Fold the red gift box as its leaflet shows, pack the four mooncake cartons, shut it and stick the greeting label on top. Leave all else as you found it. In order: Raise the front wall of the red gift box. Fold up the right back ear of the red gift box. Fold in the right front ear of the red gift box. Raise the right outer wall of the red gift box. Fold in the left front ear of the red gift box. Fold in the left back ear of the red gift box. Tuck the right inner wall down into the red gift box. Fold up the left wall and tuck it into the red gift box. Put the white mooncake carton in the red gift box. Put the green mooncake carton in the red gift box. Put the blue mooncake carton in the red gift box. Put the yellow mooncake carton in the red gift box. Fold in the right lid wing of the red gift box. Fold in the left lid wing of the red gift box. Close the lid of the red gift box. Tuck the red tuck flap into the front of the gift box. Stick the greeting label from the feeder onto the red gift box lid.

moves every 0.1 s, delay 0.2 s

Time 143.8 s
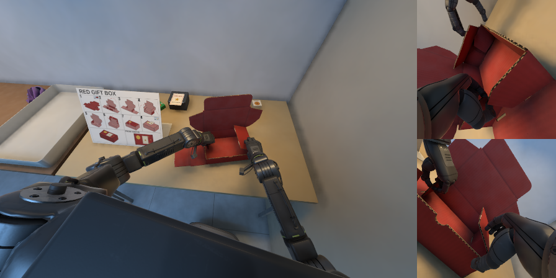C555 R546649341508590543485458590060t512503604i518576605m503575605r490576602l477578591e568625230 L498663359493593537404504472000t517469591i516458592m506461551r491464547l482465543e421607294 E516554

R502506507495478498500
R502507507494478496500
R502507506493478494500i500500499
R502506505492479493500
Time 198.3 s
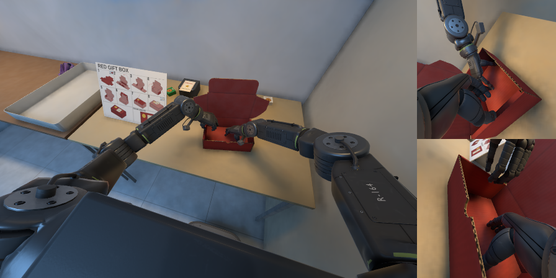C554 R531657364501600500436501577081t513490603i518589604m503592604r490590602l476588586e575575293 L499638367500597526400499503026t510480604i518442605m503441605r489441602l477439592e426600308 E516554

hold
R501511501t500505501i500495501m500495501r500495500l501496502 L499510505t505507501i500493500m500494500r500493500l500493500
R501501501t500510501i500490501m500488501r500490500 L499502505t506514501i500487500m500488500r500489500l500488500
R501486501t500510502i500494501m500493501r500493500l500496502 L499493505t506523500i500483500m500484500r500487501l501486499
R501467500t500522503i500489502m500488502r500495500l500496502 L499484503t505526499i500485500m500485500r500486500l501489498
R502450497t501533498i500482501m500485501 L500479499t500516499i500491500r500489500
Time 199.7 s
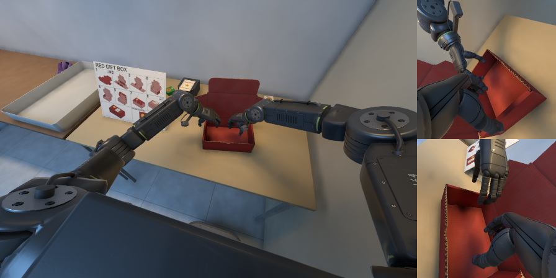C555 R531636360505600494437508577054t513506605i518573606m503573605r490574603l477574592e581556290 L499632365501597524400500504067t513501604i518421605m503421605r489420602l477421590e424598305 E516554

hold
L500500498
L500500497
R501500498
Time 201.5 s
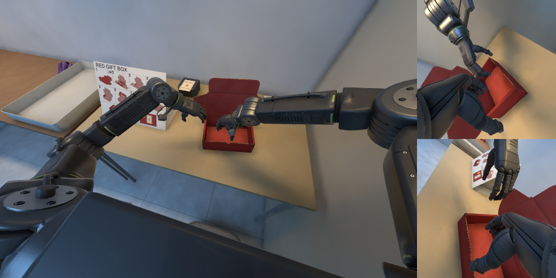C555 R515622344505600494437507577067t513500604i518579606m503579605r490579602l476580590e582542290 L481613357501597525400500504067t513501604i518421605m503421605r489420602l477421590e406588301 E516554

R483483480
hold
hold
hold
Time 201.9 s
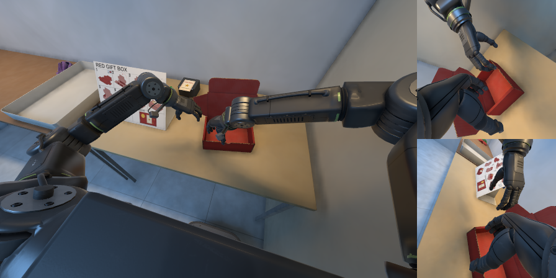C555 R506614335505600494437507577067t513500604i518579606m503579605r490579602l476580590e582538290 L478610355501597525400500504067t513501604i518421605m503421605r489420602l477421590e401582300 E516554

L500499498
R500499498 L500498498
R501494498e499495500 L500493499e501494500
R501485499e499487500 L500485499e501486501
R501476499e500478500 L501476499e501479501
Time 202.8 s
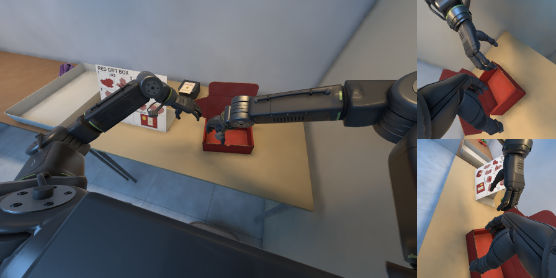C555 R506613334505600494437508577067t513500604i518579606m503579605r490579602l476580590e582538290 L478609355501597524400500504067t513501604i518421605m503421605r489420602l477421590e400581300 E516554

R500474499e499475501 L500474499e501474500
R500476499e499476501 L501476499e501474500
R501482498e499480501 L501482499e501478499
hold
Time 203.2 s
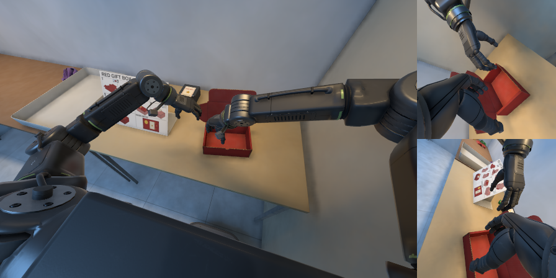C555 R506612334505600494437508577067t513500604i518579606m503579605r490579602l476580590e582537290 L478608355501597524400500504067t513501604i518421605m503421605r489420602l477421590e400581300 E516554

hold
hold
hold
hold
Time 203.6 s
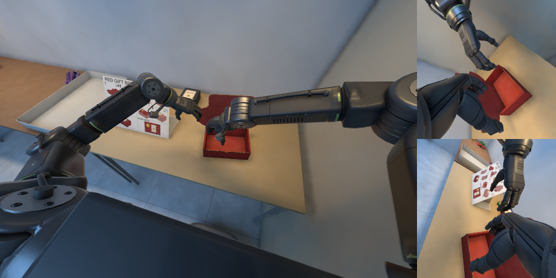C555 R506614334505600494437508577067t513500604i518579606m503579605r490579602l476580590e582538290 L478610355501597524400500504067t513501604i518421605m503421605r489420602l477421590e400582300 E516554

B504501503
B510502509
B518503517
B526504524
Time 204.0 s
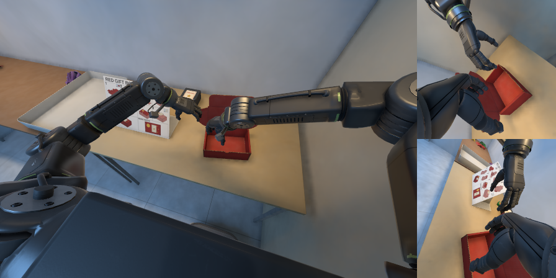C554 R506614334505600494437507577067t513500604i518579606m503579605r490579602l476580590e582538290 L478610356501597525400500504067t513501604i518421605m503421605r489420602l477421590e400582301 E516554

B533506530
R500500501 B539508536
B544509541
B548509545
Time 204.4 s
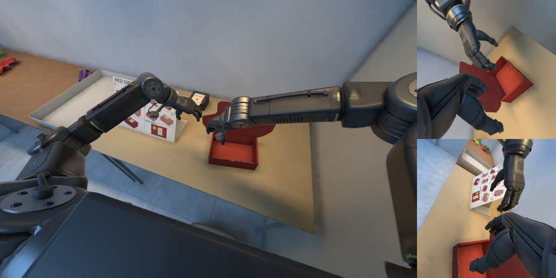C555 R506614335504600494437508577067t513500604i518579606m503579605r490579602l476580590e582539287 L478610356501597524400500504067t513501604i518421605m503421605r489420602l477421590e401582300 E516554

B551510548
B553511549
B554511550
B554511549
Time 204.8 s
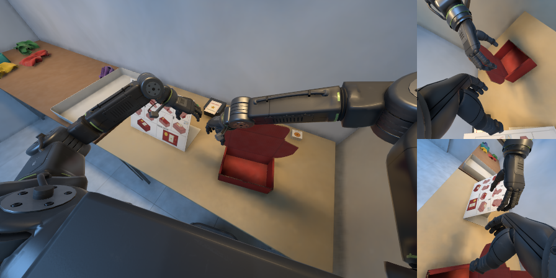C555 R506614334505600494437508577067t513500604i518579606m503579605r490579602l476580590e582538286 L478610355501597524400500504067t513501604i518421605m503421605r489420602l477421590e401582299 E516554

B552511548
B548510545
B544508541
B539507537
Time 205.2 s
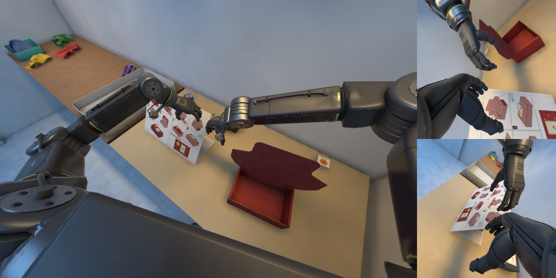C555 R505614334505600494437508577067t513500604i518579606m503579605r490579602l476580590e582538285 L478610355501597524400500504067t513501604i518421605m503421605r489420602l477421590e401582298 E516554

B533507531
B527505524
B520503518
L501498497 B511502511
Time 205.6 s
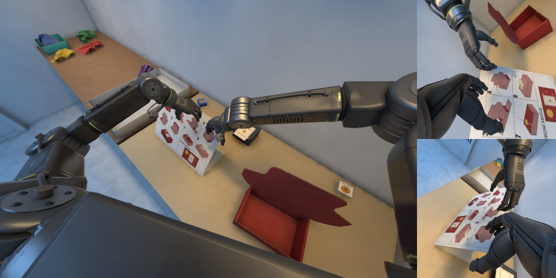C555 R505614333505600494437508577067t513500604i518579606m503579605r490579602l476580590e582538287 L478610355501597524400500504067t513501604i518421605m503421605r489420602l477421590e400582298 E516554

hold
hold
hold
hold
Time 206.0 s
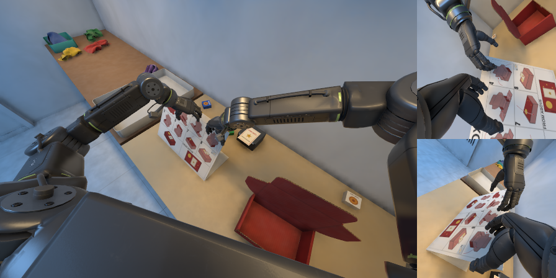C555 R506614333505600494437508577067t513500604i518579606m503579605r490579602l476580590e582538289 L478610354501597524400500504067t513501604i518421605m503421605r489420602l477421590e400582299 E516554

hold
hold
hold
hold
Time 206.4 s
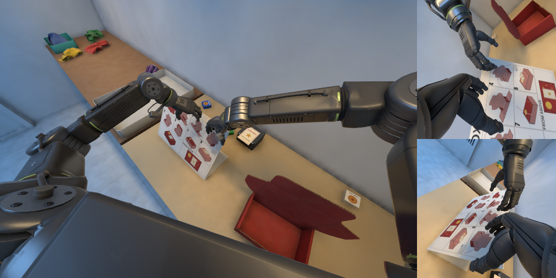C555 R506614334505600494437508577067t513500604i518579606m503579605r490579602l476580590e582538290 L478610355501597524400500504067t513501604i518421605m503421605r489420602l477421590e400582300 E516554

hold
E491501
E470505
E440510
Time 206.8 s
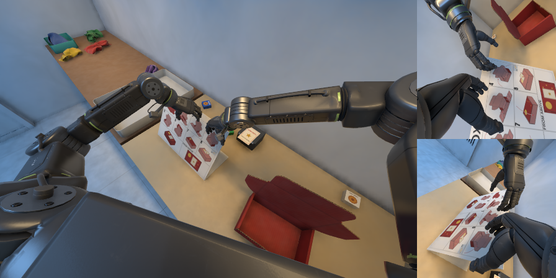C555 R506614334505600494437508577067t513500604i518579606m503579605r490579602l476580590e582538290 L478610355501597524400500504067t513501604i518421605m503421605r489420602l477421590e400582300 E516554

E409515
E381520
E359524
E347526
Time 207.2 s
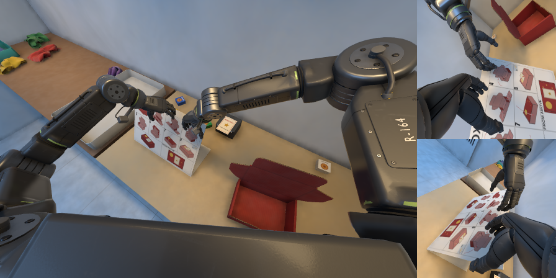C557 R478613333506600495418508557067t513500604i518579606m503579605r490579602l476580590e563538311 L445609346494597524403500477067t513501604i518421605m503421605r489420602l477421590e385581271 E501557

E344526
E350525
E366522
E390519
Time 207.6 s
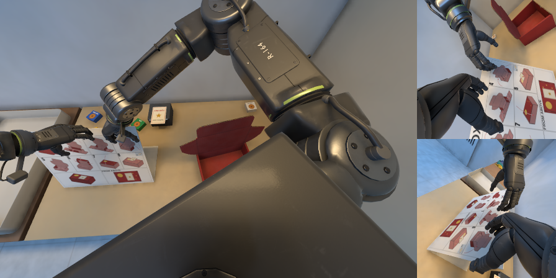C563 R420611301508600500400508495067t513500604i518579606m503579605r490579602l476580590e501536336 L387607291481597515437500422067t513501604i518421605m503421605r489420602l477421590e385579196 E463563

E421513
E455508
hold
hold
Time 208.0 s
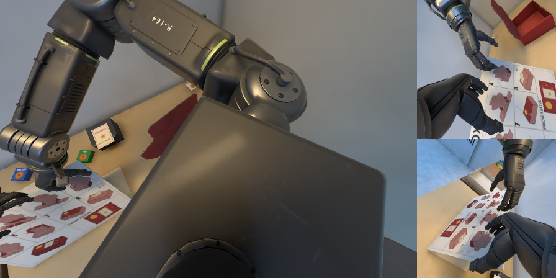C568 R399610260507600503413508451067t513500604i518579606m503579605r490579602l476580590e455535327 L373606237476597505479500402067t513501604i518421605m503421605r489420602l477421590e414578150 E436568

hold
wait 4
R501499499499500500500
R501497497497501500500e501508504
R500494494493502500500e502516507
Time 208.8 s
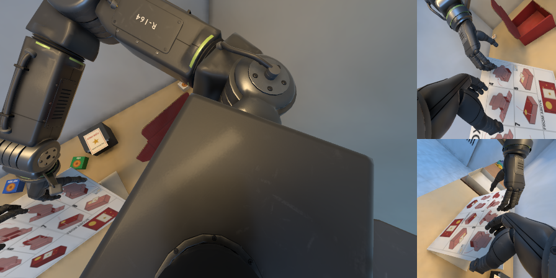C568 R398610256507600504415508447067t513500604i518579606m503579605r490579602l476580590e452534326 L373606231476597504483500401067t513501604i518421605m503421605r489420602l477421590e418578147 E434568

R498490493490503501500e506526514
R495487494486504501500e509535518
R492483499483507501500e514543522
R488481508481510501500e520551525
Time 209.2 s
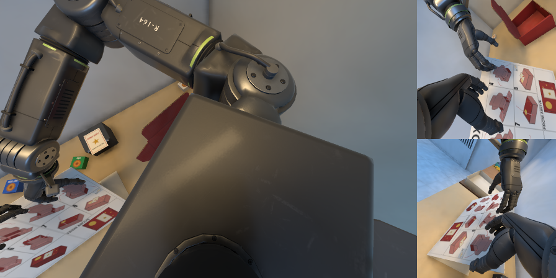C568 R397609254507600498414505448067t513500604i518579606m503579605r490579602l476580590e452538328 L373606231476597504483500401067t513501604i518421605m503421605r489420602l477421590e418578147 E434568

R485480522479514502500e527558526
R482482541479518502500e535561527
R482488564481522502500e545564527
R485497588483527501500e555564526
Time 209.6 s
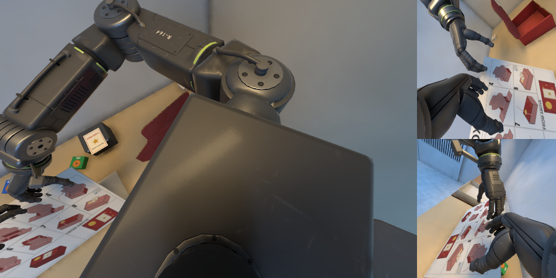C568 R394602254505597477410494457067t513500604i518579606m503579605r490579602l476580590e458553335 L373606231476597504483500401067t513501604i518421605m503421605r489420602l477421590e418578147 E434568

R493507611487531500500e565560525
R506518631491534499500e573553522
R522527647497536497500e580544519
R542532657502537494500e584534516
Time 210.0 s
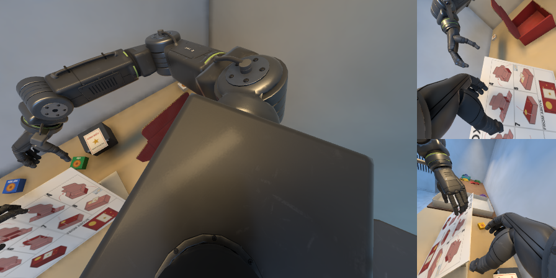C568 R388600278495591458402487485067t513500604i518579606m503579605r490579602l476580590e474573344 L373606231476597504483500401067t513501604i518421605m503421605r489420602l477421590e418578147 E434568

R561532660507536492500e585522513
R578527657511535490500e584509511
R590518648515532488500e579497509
R597506635518529486500e572487507
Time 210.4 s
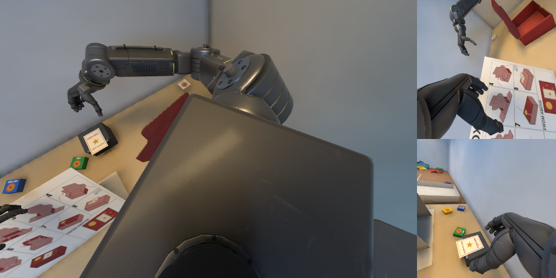C568 R397609326482591461403492524067t513500604i518579606m503579605r490579602l476580590e500586349 L373606231476597504483500401067t513501604i518421605m503421605r489420602l477421590e418578147 E434568

R597494618520525486500e563480506
R592482602520522486500e553474506
R583473585519518486500e543472505
R571467569518514487500e534472504
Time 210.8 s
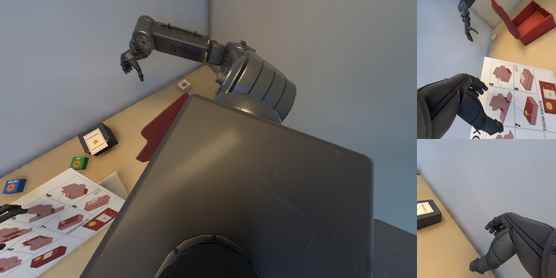C568 R426613372485597483416497554067t513500604i518579606m503579605r490579602l476580590e525583352 L373606231476597504483500401067t513501604i518421605m503421605r489420602l477421590e417578147 E434568

R558465554516511488500e525472504
R545467540514508490500e519474504
R533472529511506492500e513478504
R522479518508504494500e508484503
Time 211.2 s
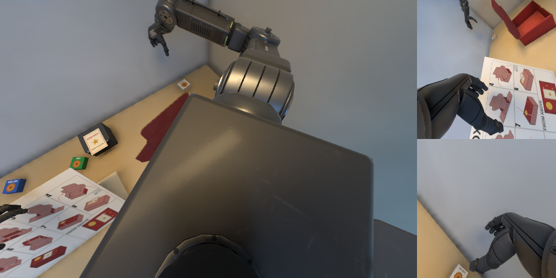C568 R450604398497600504426495567067t513500604i518579606m503579605r490579602l476580590e538575353 L373606231476597504483500401067t513501604i518421605m503421605r489420602l477421590e417578147 E434568

R513487510
hold
R503497501
hold
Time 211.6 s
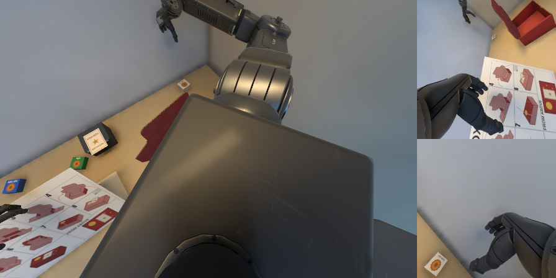C568 R459597406504599513429493571067t513500604i518579606m503579605r490579602l476580590e541569354 L373606231476597504483500401067t513501604i518421605m503421605r489420602l477421590e417578147 E434568

hold
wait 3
R500498497
hold
hold
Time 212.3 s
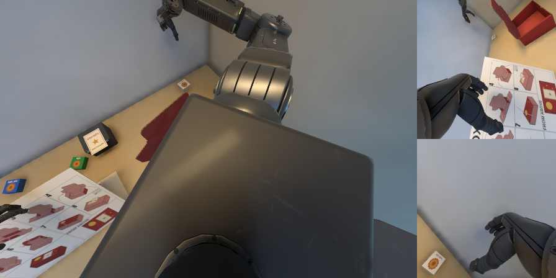C568 R459596406505599514430494571067t513500604i518579606m503579605r490579602l476580590e542569354 L373606231476597504483500401067t513501604i518421605m503421605r489420602l477421590e417578147 E434568

hold
hold
R501520499
R501541499501500500500
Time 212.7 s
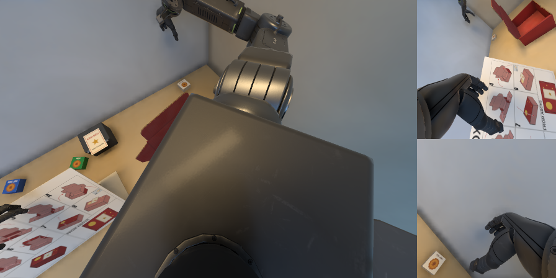C568 R459596406505599514430494571067t513500604i518579606m503579605r490579602l476580590e542568354 L373606231476597504483500401067t513501604i518421605m503421605r489420602l477421590e417578147 E434568

R501557499
R501562499
R501564498
R501565498
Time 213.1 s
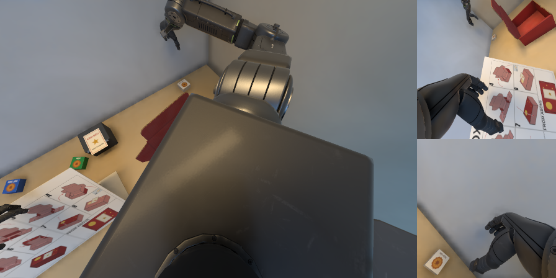C568 R459609406506599515430493571067t513500604i518579606m503579605r490579602l476580590e542573353 L373606231476597504483500401067t513501604i518421605m503421605r489420602l477421590e417578147 E434568

R501565498
R501564498
R501564498
R501564498
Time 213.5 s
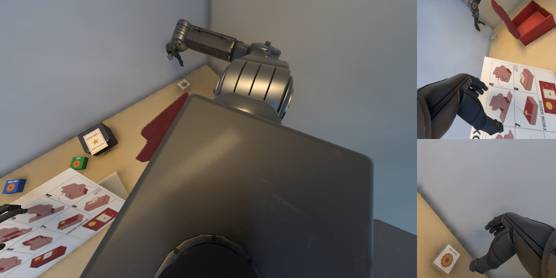C568 R459630406505599515430493571067t513499604i518579606m503579605r490579602l476580590e540583349 L373606231476597504483500401067t513501604i518421605m503421605r489420602l477421590e417578147 E434568

R501565498
R500561498
R500544498
R500524498
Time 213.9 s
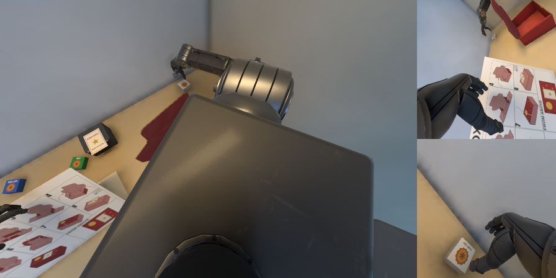C568 R459651406506599514430494571067t513499604i518579606m503579605r490579602l476580590e536592344 L373606231476597504483500401067t513501604i518421605m503421605r489420602l477421590e417578147 E434568

hold
hold
hold
R501499500
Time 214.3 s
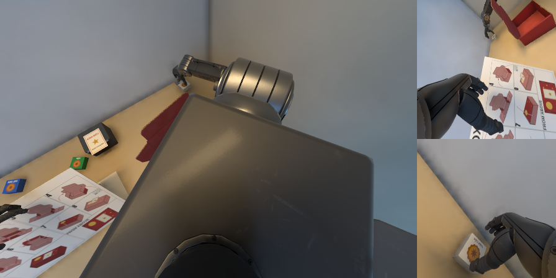C568 R459660406505599515430493571067t513499604i518579606m503579605r490579602l476580590e532597341 L373606231476597504483500401067t513501604i518421605m503421605r489420602l477421590e417578147 E434568

R502507500
R504520499
R504530498500499500500
R503534498
R502528498
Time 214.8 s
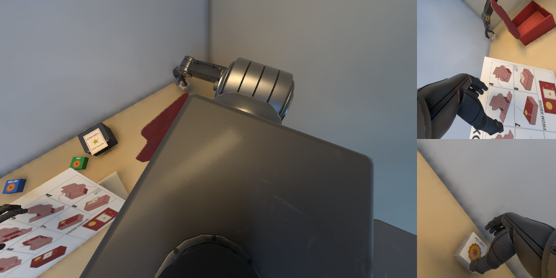C568 R460662406505599515430493571067t513499604i518579606m503579605r490579602l476580590e531598340 L373606231476597504483500401067t513501604i518421605m503421605r489420602l477421590e417578147 E434568

R501517498
hold
hold
hold
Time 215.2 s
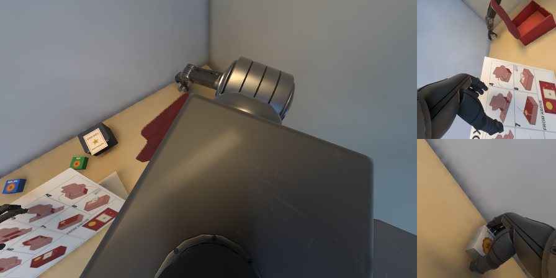C568 R460672405505599515429493570067t513499604i518579606m503579605r490579602l476580590e527601338 L373606231476597504483500401067t513501604i518421605m503421605r489420602l477421590e417578147 E434568

hold
hold
hold
R500499501
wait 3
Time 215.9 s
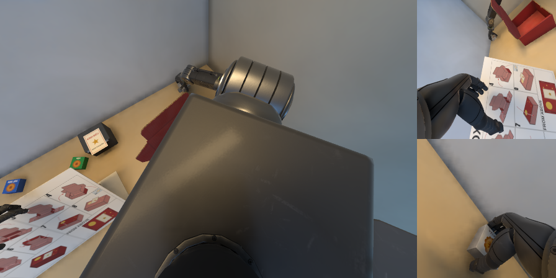C568 R460673405505599515429493570067t513499604i518579606m503579605r490579602l476580590e527601338 L373606231476597504483500401067t513501604i518421605m503421605r489420602l477421590e417578147 E434568

hold
Rt500506500i500496500m500495500r500496500l501496502
hold
Rt500506500i500496500m500495500r500496500
Rt500506500i500496500m500495500r500496500l500495501
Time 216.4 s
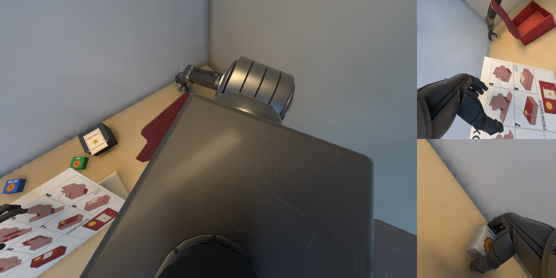C568 R460673406505599515429493570062t513502604i518577606m503577605r490578602l477578590e527601338 L373606231476597504483500401067t513501604i518421605m503421605r489420602l477421590e417578147 E434568

Rt500505500i500496500m500495500r500496500l500493501
Rt500501500i500496500m501500500r500496500
Rt500506500i500499500m500499500r500495500l500498500
Rt500515500i500495500m500497500r500499500
Rt501524498i500491500m500494500r500499500
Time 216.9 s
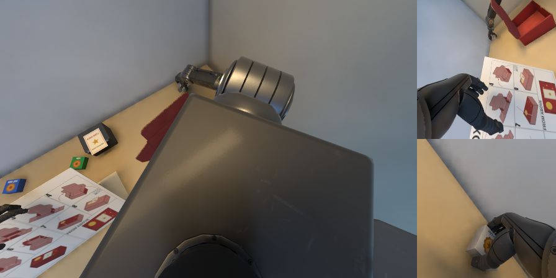C568 R460673406505599515429493570056t513505604i518573606m503573605r490573602l477570592e527601338 L373606231476597504483500401067t513501604i518421605m503421605r489420602l477421590e417578147 E434568

Rt501524497i500490500m500494499r500498500
Ri500489500m500493499l500499500
hold
Rt500521497i500488499m500492499
hold
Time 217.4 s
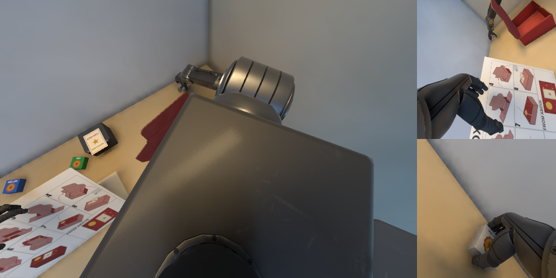C568 R460673406505599515429493570053t513508605i518574606m503573605r490573603l477570592e527601338 L373606231476597504483500401067t513501604i518421605m503421605r489420602l477421590e417578147 E434568

hold
R501484499
R501467498501499501500
R501450496501496501500
R500441492500492500500
R499436488500488500500e531460522
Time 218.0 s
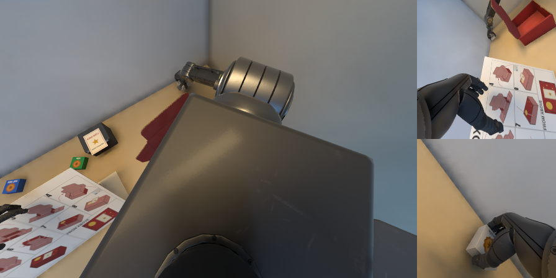C568 R460667406505599515429493570053t513508605i518573605m503573605r490573603l477569592e529600339 L373606231476597504483500401067t513501604i518421605m503421605r489420602l477421590e417578147 E434568

R499433485499484500500e531452524
R498432483499482500500e528446524
R498431482499481500500
R498431481499481500500
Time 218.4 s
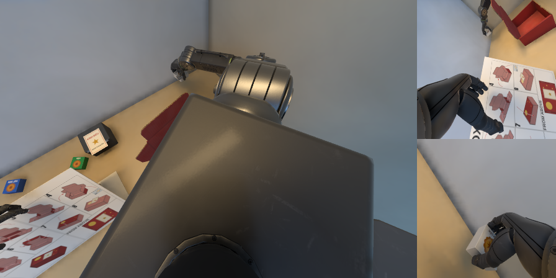C568 R460647403503599517420492560053t513508605i518573605m503573605r489573603l477569592e539589345 L373606231476597504483500401067t513501604i518421605m503421605r489420602l477421590e417578147 E434568

R499431478499481500500e519449513
R503435472499479500500t499522497m501493499e522470501
R511441467499478500500
R525454460499477500500
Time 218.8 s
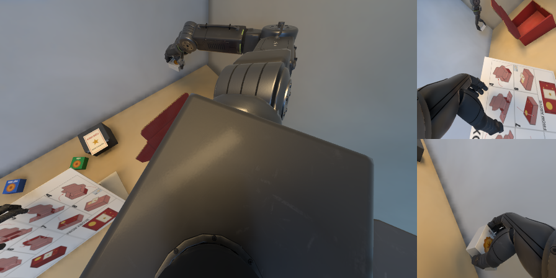C568 R459625397499599516410492542053t513508605i518573605m503573605r489573603l477569592e548571351 L373606231476597504483500401067t513501604i518421605m503421605r489420602l477421590e417578147 E434568

R537467455500478500500
R546481452500479499500
R550490451500480499500
R552495451500481499500e536524449
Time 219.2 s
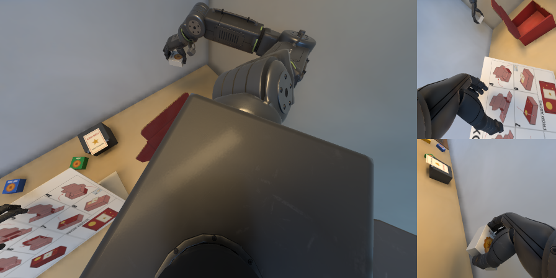C568 R467611384495599515402492519053t513508605i518573605m504573605r490573603l477569592e557572344 L373606231476597504483500401067t513501604i518421605m503421605r489420602l477421590e417578147 E434568

R552497450500481499500e531525445
R552498450500481500500
R552499450499481500500
R551500449499481500500e530497446
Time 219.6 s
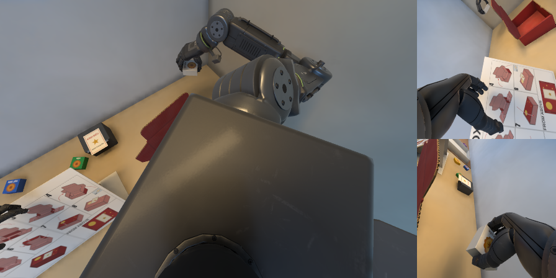C568 R483609368492599515400492498053t513508605i518573605m504573605r490573603l477569592e569581328 L373606231476597504483500401067t513501604i518421605m503421605r489420602l477421590e417578147 E434568

R550502449499480499500e529492446
R544509446499479499500e524491446
R535517445499479499500
R520528445499479500500
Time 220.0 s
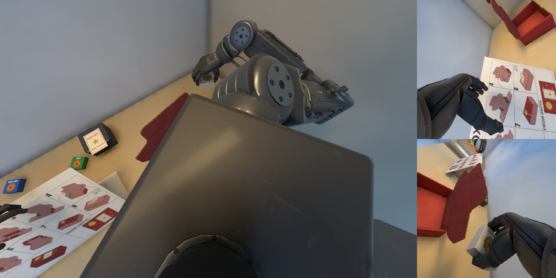C568 R498609352489599513403492477053t513508605i518573605m504573605r490573603l477569592e579583310 L373606231476597504483500401067t513501604i518421605m503421605r489420602l477421590e417578147 E434568

R507538447499479500500
R495545450499479500500
R488548452499480500500
R485549453499481500500
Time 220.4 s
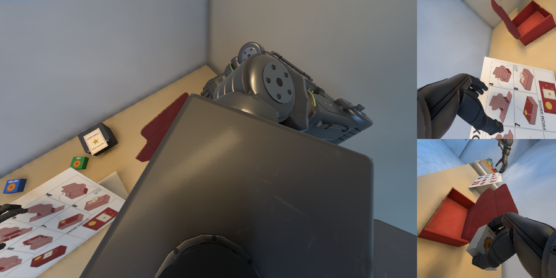C568 R504619335487599510411493455053t513508605i518573605m504573605r490573603l477569592e583582295 L373606232476597504483500401067t513501604i518421605m503421605r489420602l477421590e417578148 E434568

R484549454500481500500
R484549454500482500500
R484549456500482500500
R487550463499485500500
